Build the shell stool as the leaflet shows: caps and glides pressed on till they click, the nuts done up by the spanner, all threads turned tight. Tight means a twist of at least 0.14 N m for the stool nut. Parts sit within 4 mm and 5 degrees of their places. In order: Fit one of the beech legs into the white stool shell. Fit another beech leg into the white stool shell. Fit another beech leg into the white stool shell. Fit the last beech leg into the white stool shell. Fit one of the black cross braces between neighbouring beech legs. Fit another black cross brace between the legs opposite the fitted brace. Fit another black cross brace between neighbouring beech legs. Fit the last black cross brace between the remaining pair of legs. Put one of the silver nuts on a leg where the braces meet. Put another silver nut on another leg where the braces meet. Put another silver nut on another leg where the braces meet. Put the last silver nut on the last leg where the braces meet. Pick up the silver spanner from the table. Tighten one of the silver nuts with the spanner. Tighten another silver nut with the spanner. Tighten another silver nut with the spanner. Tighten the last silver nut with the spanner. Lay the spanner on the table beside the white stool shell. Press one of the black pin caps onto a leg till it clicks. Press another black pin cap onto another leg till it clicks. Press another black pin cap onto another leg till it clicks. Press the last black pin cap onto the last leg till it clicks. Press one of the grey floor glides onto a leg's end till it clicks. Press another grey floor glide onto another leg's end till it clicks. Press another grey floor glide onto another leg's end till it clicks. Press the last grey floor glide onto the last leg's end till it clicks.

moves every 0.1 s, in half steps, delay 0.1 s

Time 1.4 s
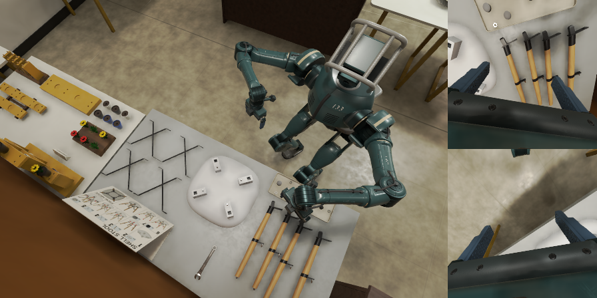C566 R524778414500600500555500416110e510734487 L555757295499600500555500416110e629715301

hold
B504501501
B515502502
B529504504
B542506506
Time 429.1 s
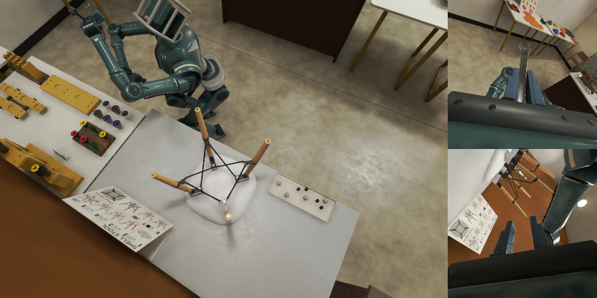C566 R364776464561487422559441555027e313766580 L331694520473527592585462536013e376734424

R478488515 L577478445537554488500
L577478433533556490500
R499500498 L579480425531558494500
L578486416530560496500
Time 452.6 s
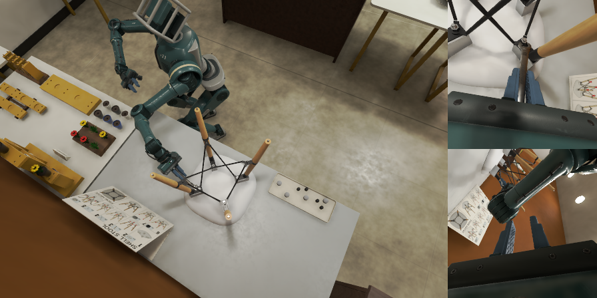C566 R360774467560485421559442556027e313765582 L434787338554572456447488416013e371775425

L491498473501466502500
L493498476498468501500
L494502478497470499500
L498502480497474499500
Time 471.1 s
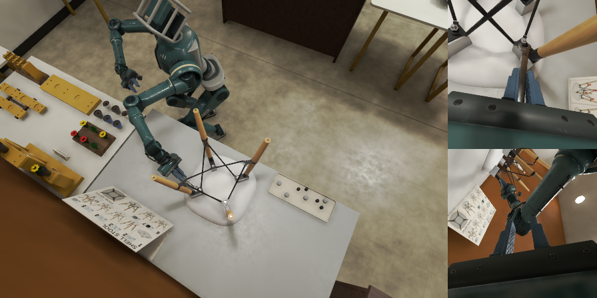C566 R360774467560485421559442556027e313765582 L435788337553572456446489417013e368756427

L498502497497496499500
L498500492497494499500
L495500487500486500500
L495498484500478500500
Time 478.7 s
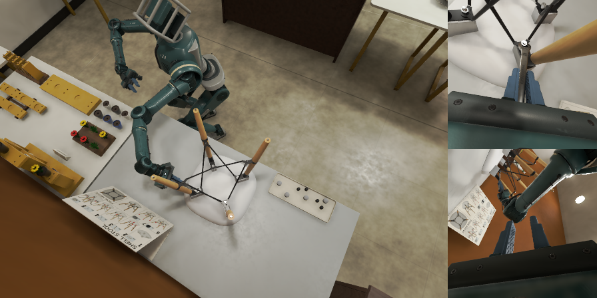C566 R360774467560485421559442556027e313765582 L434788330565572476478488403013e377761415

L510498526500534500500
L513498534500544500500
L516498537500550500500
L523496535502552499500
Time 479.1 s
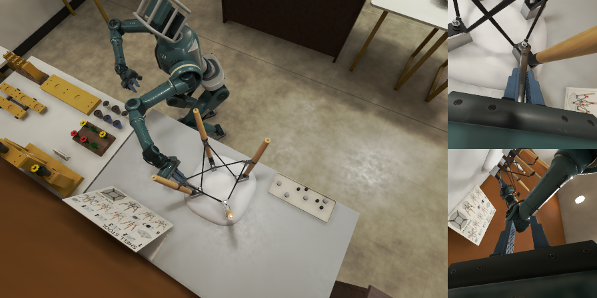C566 R360774467560485421559442556027e313765582 L437788337553572455447487416013e369754426

L524498530501548497500e502404527
L526498525501544497500e521396513
L527498524503544498500e527426498
L531500522503546498500e521478481
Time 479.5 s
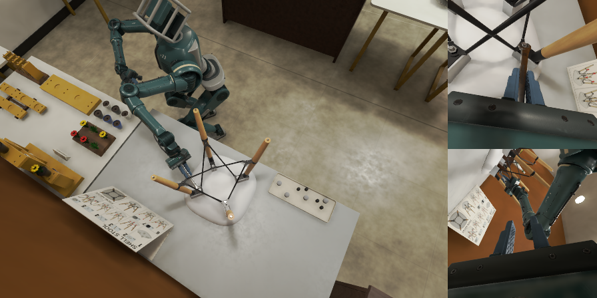C566 R360774467560485421559442556027e313765582 L442788342532572438420486442013e372733430

L531500517502546496500e522498469
L531500514502546496500e532494459
L526500513502540496500e534490462
L509502516500520496500e514496488
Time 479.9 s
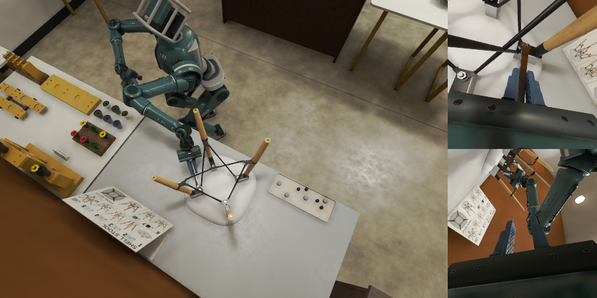C566 R360774467560485421559442556027e313765582 L448788346509571431405486474013e379731421

L488500511501494497500
L469496499502464499500
L461494488503448501500
L462498482500448500500
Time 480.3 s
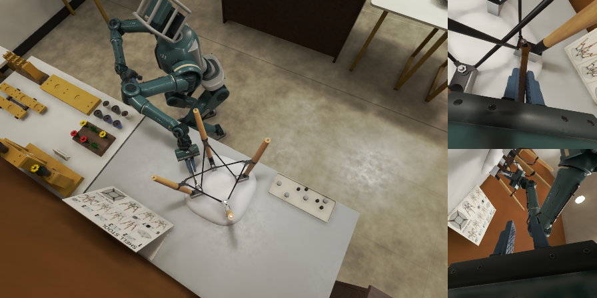C566 R360774467560485421559442556027e313765582 L442787346524572435412488454013e372733429

L470500480498452501500
L472502475498452501500e474576503
L472502468501448502500e482608485
L474508467500448500500e501596469
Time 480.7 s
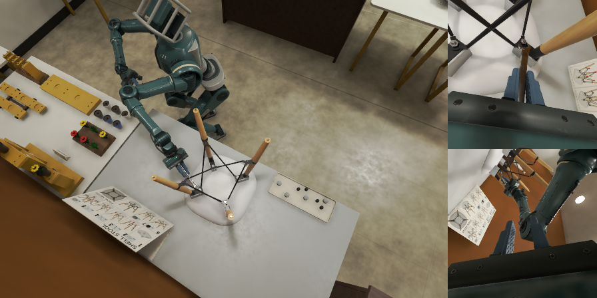C566 R360774467560485421559442556027e313765582 L436787340546572448434488425013e367749430

L488504479498466501500
L499500494498488501500
hold
hold
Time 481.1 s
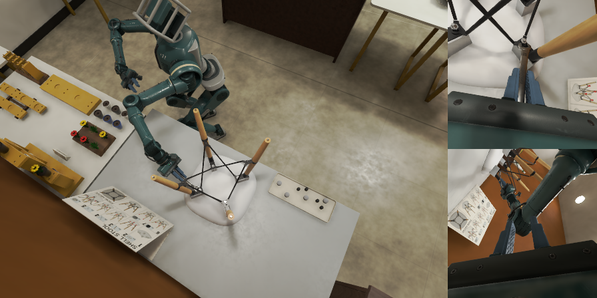C566 R360774467560485421559442556027e313765582 L434788337554572456447488416013e368755428

L495500491498488501500
L490498483498476501500
L491500475500468500500
L492500474500466500500
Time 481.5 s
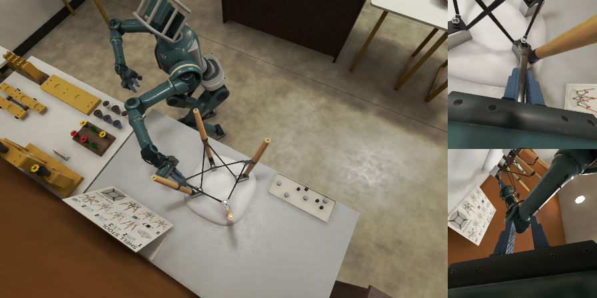C566 R360774467560485421559442556027e313765582 L433787334560572464460488409013e371759423

L496500477500470500500
L500500479500474500500
L505500488500484500500
L507500496498494501500
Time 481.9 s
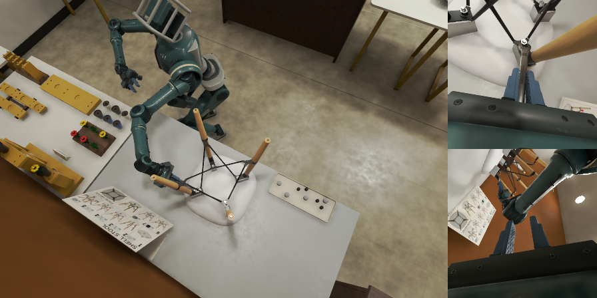C566 R360774467560485421559442556027e313765582 L433788330566572477479489403013e378761415

L507498508498508501500
L507498517500520500500
L510498526500534500500
L514498533500544500500
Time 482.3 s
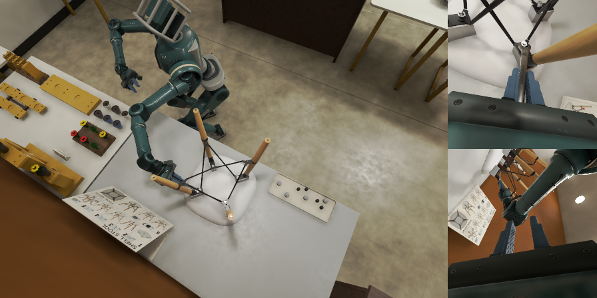C566 R360774467560485421559442556027e313765582 L435787333561572467465487407013e373760421

L519498537500550500500
L522498534502550499500
L524498530502548496500
L527496526502546496500
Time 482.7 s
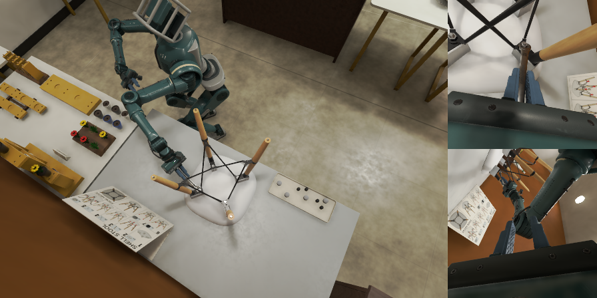C566 R360774467560485421559442556027e313765582 L439788340543572445431486429013e368745430

L528498525502546496500e519448496
L531500522502548496500e522480478
L532502519502548496500e532488463
L531504514502548496500e541482456
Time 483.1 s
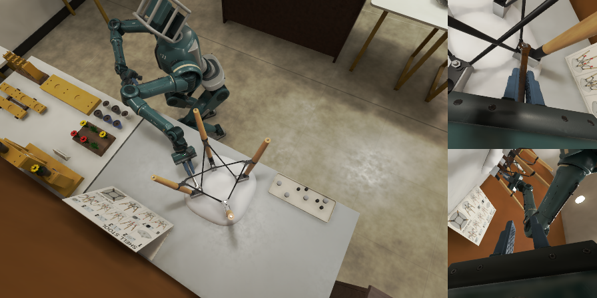C566 R360774467560485421559442556027e313765582 L445787345519571432409486460013e374736425

L520502514502534496500e530488469
L504500514
L484498509502486499500
L467496496502460499500
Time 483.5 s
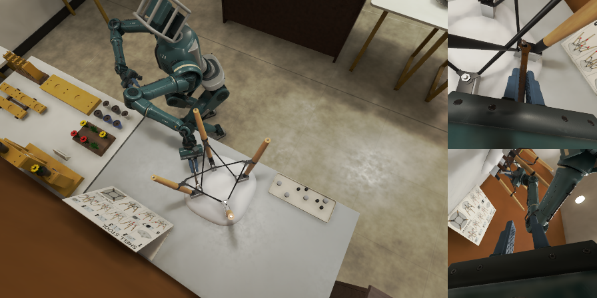C566 R360774467560485421559442556027e313765582 L446788347512571431406487470013e376734424

L459496484502446499500
L460498479500446500500
L469500478498450501500
L471504473498450501500e484576496
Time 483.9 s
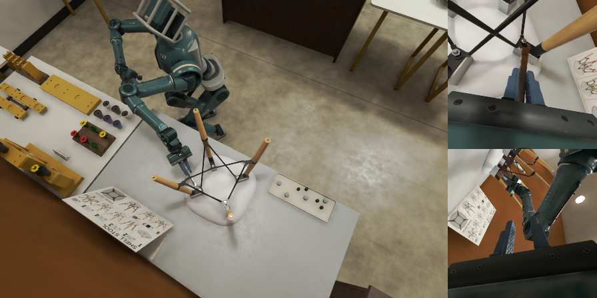C566 R360774467560485421559442556027e313765582 L438787343538572442424488436013e368741432

L473504465499446503500e494594478
L482504469500454500500e508570470
L494500485500476500500
L499500498498494501500
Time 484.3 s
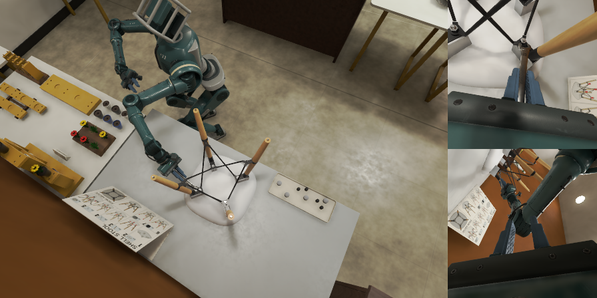C566 R360774467560485421559442556027e313765582 L434788337554572456447489416013e368756427

hold
hold
L497500495500494500500
L494498490500488500500
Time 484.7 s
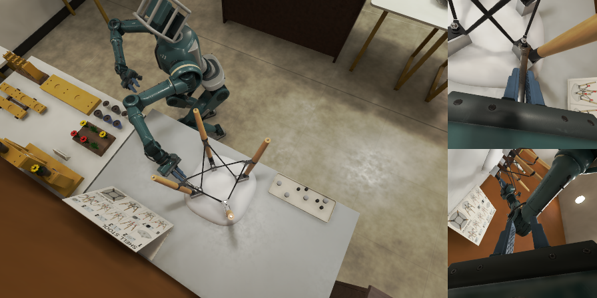C566 R360774467560485421559442556027e313765582 L434788337555572457448488415013e368756427

L492500482500478500500
L494500478500470500500
L497500479500470500500
L501500481498474501500
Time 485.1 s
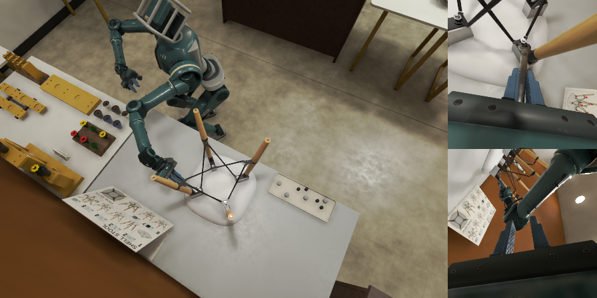C566 R360774467560485421559442556027e313765582 L433787333562572469466488407013e373760420

L503502489497484499500
L505502497499494498500
L507498505500506500500
L511498515500518500500
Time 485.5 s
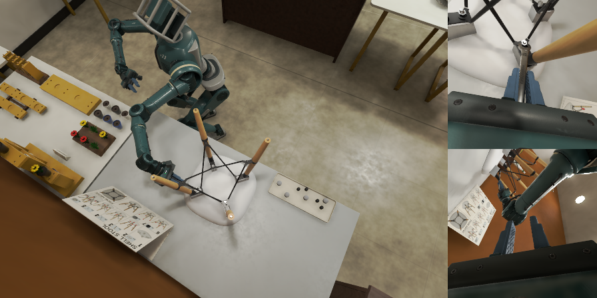C566 R360774467560485421559442556027e313765582 L434788332564572472471488405013e375761418

L510498526500532500500
L513498531500542500500
L519498533502548499500
L522498531502548499500
